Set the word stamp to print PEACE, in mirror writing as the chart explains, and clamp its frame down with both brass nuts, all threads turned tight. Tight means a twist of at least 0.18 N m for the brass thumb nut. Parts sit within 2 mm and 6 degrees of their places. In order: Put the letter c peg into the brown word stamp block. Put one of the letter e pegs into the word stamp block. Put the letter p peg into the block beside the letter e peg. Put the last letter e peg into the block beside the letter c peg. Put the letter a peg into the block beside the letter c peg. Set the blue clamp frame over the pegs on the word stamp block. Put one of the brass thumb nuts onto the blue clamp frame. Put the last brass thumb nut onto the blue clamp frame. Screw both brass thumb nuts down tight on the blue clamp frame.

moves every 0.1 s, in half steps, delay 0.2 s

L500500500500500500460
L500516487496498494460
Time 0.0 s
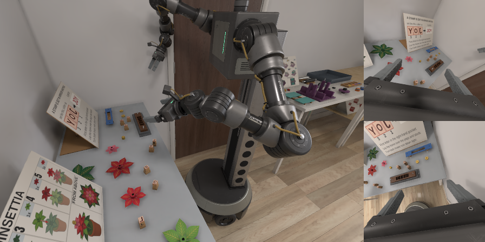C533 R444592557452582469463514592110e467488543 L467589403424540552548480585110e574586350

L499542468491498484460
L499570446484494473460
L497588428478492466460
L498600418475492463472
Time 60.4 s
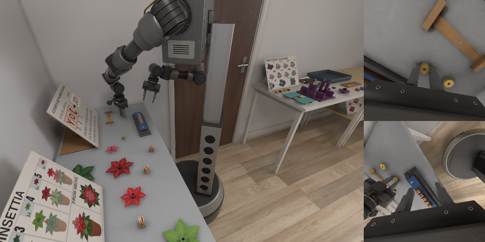C533 R441635519473596489596528501054e526602551 L394663514500600500428500570023e419560469

hold
L500470500
L500440500502496502500
L500422502508474506500
L502426500514448510500
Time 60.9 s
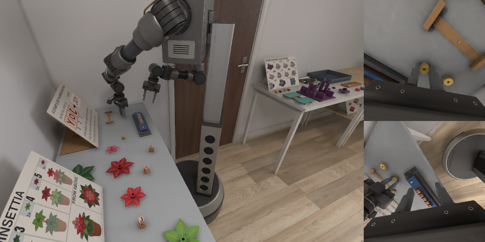C533 R441635519473596489596528501054e526602550 L394660514500600500428500569023e417560468

L502430502522428512500
L506434502528422512500
L508438502530420510500e494524422
L512444500532422506500e502524434
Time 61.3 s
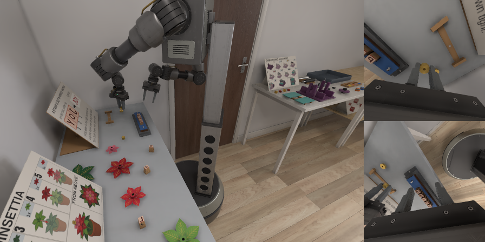C533 R441635519473596489596528501054e526602550 L394645514491599510409488539023e409559452

L512460500530434504500
L512478500524448502500
L508494500516468500500
L504500502510484500500
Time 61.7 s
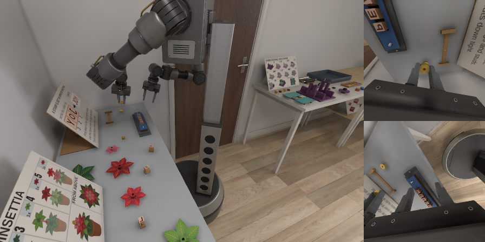C533 R441635519473596489596528501054e526602550 L396636514479595522402481489023e409564438

L502502500504494500500
hold
hold
hold
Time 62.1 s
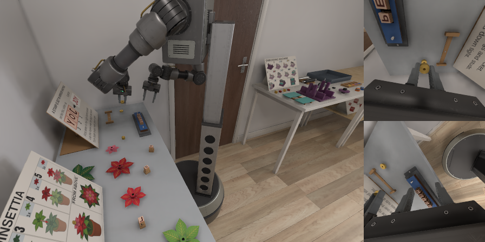C533 R441635519473596489596528501054e526602551 L397635514476594525404482477023e411567434

B500500504
B500500516
L500500500 B500500533
B500500549
R498500496 L498500494 B500500560
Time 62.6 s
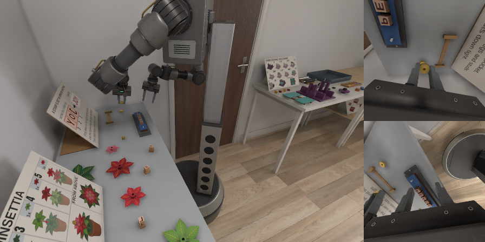C533 R440635517473596488596528504054e525602551 L396635511475594524405482474023e412567433

B500500567
B500500568
B500500563
B500500554
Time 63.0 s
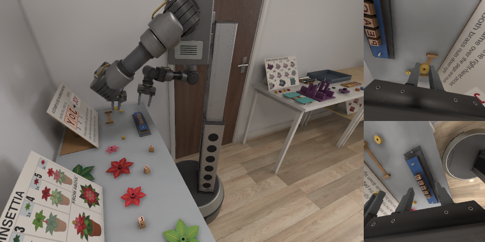C533 R435636502476596483594528521054e514602551 L393636488471594519411482458023e422567415

B500500540
L501500503 B500500522
L501500504
R500500504
